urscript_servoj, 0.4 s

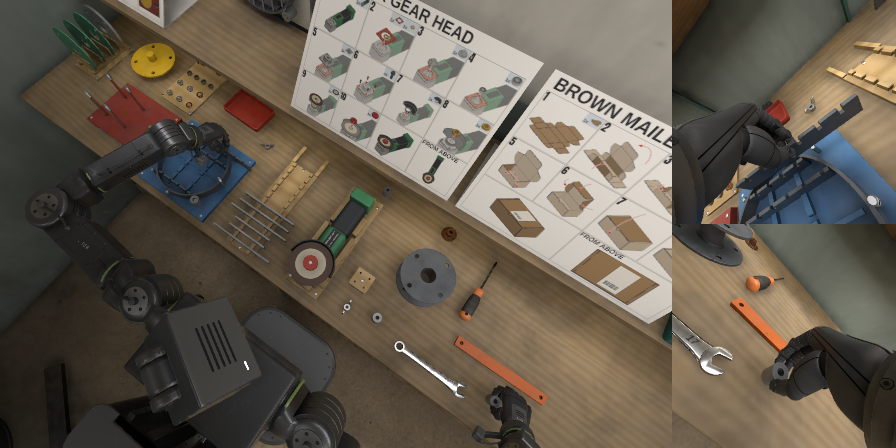R joints 119 121 -109 108 89 -65 -17, 331 -552 53, 0 0 -100, 100 8 0, 17, tips 12 23 105, 20 53 105, 5 52 105, -8 36 47, -18 35 42. L joints 108 92 -105 112 75 -55 24, 481 428 95, 6 0 -100, -100 2 -6, 0, tips 13 -34 104, 20 -45 105, 6 -45 105, -9 -35 47, -18 -35 43. Torso joints 613. Base. Camera 190 -158 1013, 29 18 -94, 57 -82 2
servoj([2.0802, 2.1089, -1.8943, 1.8889, 1.5483, -1.1413, -0.2973]) # right
rq_move(201) # right
set_thumb([0.012, 0.023, 0.105]) # right
set_index([0.020, 0.053, 0.105]) # right
set_middle([0.005, 0.052, 0.105]) # right
set_ring([-0.008, 0.036, 0.047]) # right
set_little([-0.018, 0.035, 0.042]) # right
servoj([1.8816, 1.6029, -1.8333, 1.9629, 1.3087, -0.9573, 0.4242]) # left
rq_move(255) # left
set_thumb([0.013, -0.034, 0.104]) # left
set_index([0.020, -0.045, 0.105]) # left
set_middle([0.006, -0.045, 0.105]) # left
set_ring([-0.009, -0.035, 0.047]) # left
set_little([-0.018, -0.035, 0.043]) # left
set_torso([0.613])
set_base([0.000, 0.000, 0.0000])

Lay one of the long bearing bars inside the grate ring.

servoj([2.0801, 2.1072, -1.8946, 1.8884, 1.5475, -1.1410, -0.2961]) # right
rq_move(248) # right
set_thumb([0.014, 0.044, 0.098]) # right
set_index([0.019, 0.043, 0.102]) # right
set_middle([0.005, 0.043, 0.101]) # right
servoj([1.9751, 1.8675, -1.8364, 1.9617, 1.4375, -1.0175, 0.1001]) # left
set_thumb([0.018, -0.070, 0.081]) # left
set_index([0.015, -0.024, 0.094]) # left
set_middle([0.004, -0.027, 0.093]) # left
set_ring([-0.009, -0.036, 0.047]) # left
